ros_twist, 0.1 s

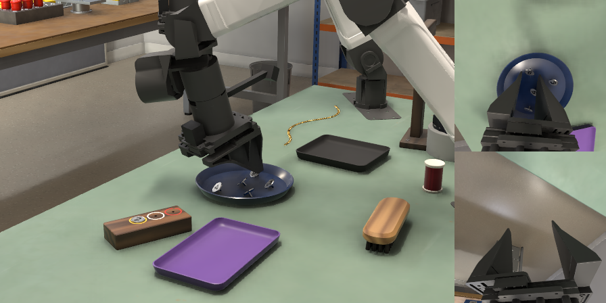R 398 -294 119, -1 2 -100, 5 100 2, 75. L 366 77 29, -25 -13 -96, -50 87 2, 29. Camera 535 1170 448, -11 -93 -34, -99 12 -1

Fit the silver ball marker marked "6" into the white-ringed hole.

right_twist: {linear: {x: 0.000, y: 0.000, z: 0.000}, angular: {x: 0.00, y: 0.00, z: 0.00}}
right_gripper: {position: 0.075}
left_twist: {linear: {x: 0.002, y: -0.009, z: -0.020}, angular: {x: -0.08, y: 0.01, z: -0.07}}
left_gripper: {position: 0.029}
